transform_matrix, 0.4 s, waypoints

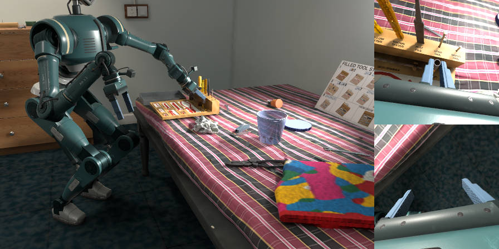R 454 -316 178, 34 0 -94, 22 -97 8, 110. L 553 304 92, 56 46 -69, 64 -76 1, 15. Base. Camera 1107 -1369 575, -34 88 -34, 93 36 0
right matrix: 0.914 0.216 0.343 0.454 0.230 -0.973 0.001 -0.316 0.333 0.078 -0.940 0.178; gripper: 0.110
left matrix: 0.522 0.645 0.559 0.553 0.448 -0.765 0.463 0.304 0.726 0.008 -0.688 0.092; gripper: 0.015
base: 0.000 0.000 0.000

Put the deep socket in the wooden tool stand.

right matrix: 0.914 0.216 0.342 0.454 0.230 -0.973 0.001 -0.316 0.333 0.078 -0.940 0.178
left matrix: 0.518 0.644 0.562 0.553 0.443 -0.765 0.468 0.304 0.732 0.007 -0.682 0.091; gripper: 0.000
